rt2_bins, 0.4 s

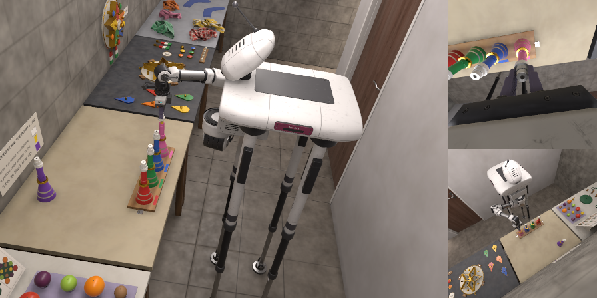R 528 -210 261, 0 0 -100, 8 -100 0, 23. Base. Camera 197 1242 1301, 0 -77 -63, -99 -10 12

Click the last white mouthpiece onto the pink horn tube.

0 126 128 115 128 128 128 255 128 128 128
